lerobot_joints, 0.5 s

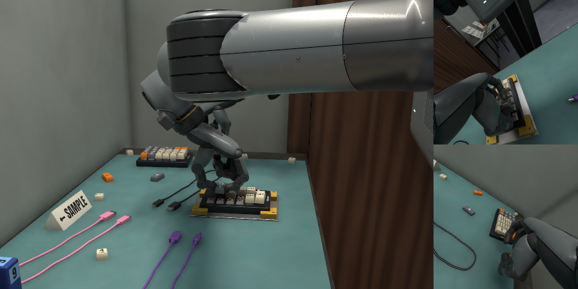R joints 56 99 -80 120 51 -38 65, 559 -376 59, 0 1 -100, 100 -9 0, 9, tips 17 28 107, 26 64 109, 6 44 74, -13 40 67. L joints 85 20 -79 76 124 -83 -92, 455 -104 41, 1 1 -100, 94 34 1, 4, tips 17 -31 107, 25 -59 109, 6 -44 67, -13 -41 59. Torso joints 580. Camera 243 672 348, 26 -93 -26, -96 -27 0
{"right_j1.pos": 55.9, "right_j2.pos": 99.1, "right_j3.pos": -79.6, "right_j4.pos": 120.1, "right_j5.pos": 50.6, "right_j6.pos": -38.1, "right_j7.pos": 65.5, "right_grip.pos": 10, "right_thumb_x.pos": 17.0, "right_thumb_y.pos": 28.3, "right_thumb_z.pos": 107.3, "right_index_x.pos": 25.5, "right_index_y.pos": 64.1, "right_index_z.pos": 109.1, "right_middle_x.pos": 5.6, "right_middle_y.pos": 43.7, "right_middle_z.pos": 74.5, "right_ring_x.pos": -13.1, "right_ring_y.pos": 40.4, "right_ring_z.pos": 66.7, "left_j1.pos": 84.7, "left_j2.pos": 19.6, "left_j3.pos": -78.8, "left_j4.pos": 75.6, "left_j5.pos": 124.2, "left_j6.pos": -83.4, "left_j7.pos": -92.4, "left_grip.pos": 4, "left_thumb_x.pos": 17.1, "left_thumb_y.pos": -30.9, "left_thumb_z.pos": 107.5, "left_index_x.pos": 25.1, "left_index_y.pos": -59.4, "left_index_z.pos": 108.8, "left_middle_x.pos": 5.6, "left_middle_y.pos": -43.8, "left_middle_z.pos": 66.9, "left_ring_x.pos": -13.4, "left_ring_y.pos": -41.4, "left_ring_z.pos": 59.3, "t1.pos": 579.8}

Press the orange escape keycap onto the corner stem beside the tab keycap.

{"right_j1.pos": 55.9, "right_j2.pos": 91.7, "right_j3.pos": -78.9, "right_j4.pos": 113.4, "right_j5.pos": 45.3, "right_j6.pos": -59.1, "right_j7.pos": 94.7, "right_grip.pos": 9, "right_thumb_x.pos": 17.0, "right_thumb_y.pos": 27.7, "right_thumb_z.pos": 107.4, "right_index_x.pos": 25.4, "right_index_y.pos": 64.2, "right_index_z.pos": 109.1, "right_middle_x.pos": 5.6, "right_middle_y.pos": 43.7, "right_middle_z.pos": 73.8, "right_ring_x.pos": -13.1, "right_ring_y.pos": 40.4, "right_ring_z.pos": 66.8, "left_j1.pos": 84.7, "left_j2.pos": 19.5, "left_j3.pos": -78.8, "left_j4.pos": 75.5, "left_j5.pos": 124.1, "left_j6.pos": -83.3, "left_j7.pos": -92.5, "left_grip.pos": 0, "left_thumb_x.pos": 17.6, "left_thumb_y.pos": -33.7, "left_thumb_z.pos": 106.8, "left_index_x.pos": 25.1, "left_index_y.pos": -56.0, "left_index_z.pos": 107.2, "left_middle_x.pos": 5.6, "left_middle_y.pos": -43.8, "left_middle_z.pos": 66.8, "left_ring_x.pos": -13.2, "left_ring_y.pos": -41.5, "left_ring_z.pos": 59.3, "t1.pos": 580.9}
